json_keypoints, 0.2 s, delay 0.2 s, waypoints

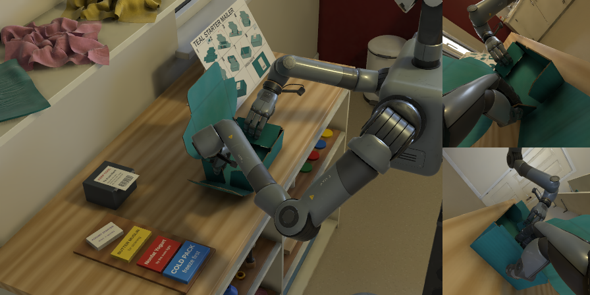R 558 -119 56, 23 28 -93, -7 96 27, 42, tips 16 18 124, 26 78 125, 6 75 124, -15 71 121. L 584 117 64, 23 -4 -97, -3 100 -4, 0, tips 17 -38 122, 24 -51 123, 6 -54 124, -14 -58 121. Base. Camera -134 1408 1248, 38 -70 -60, -89 -45 -5
{"right": {"points": [530.1, -153.3, 168.1, 560.1, -148.9, 48.0, 555.6, -89.7, 64.8], "thumb": [16.0, 18.5, 123.8], "index": [26.4, 78.1, 125.0], "middle": [5.6, 75.4, 124.1], "ring": [-14.7, 70.7, 120.9]}, "left": {"points": [556.0, 121.1, 180.4, 583.6, 126.8, 63.3, 584.2, 106.8, 64.2], "thumb": [16.7, -37.7, 122.2], "index": [23.9, -51.0, 122.9], "middle": [5.6, -54.3, 124.4], "ring": [-13.6, -57.9, 120.9]}, "base": [0.0, 0.0, 0.000]}

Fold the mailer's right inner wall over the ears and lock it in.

{"right": {"points": [530.2, -153.2, 167.6, 560.1, -147.7, 47.9, 555.6, -91.5, 63.7], "thumb": [17.0, 19.4, 123.8], "index": [26.4, 74.8, 124.4], "ring": [-14.9, 71.3, 120.9]}, "left": {"points": [542.8, 116.9, 174.6, 579.4, 122.4, 60.0, 579.9, 102.4, 60.9], "thumb": [19.6, -55.1, 114.6], "index": [22.9, -41.0, 119.1], "middle": [5.6, -45.0, 119.8], "ring": [-13.6, -54.4, 118.9]}, "base": [0.0, 0.0, 0.001]}
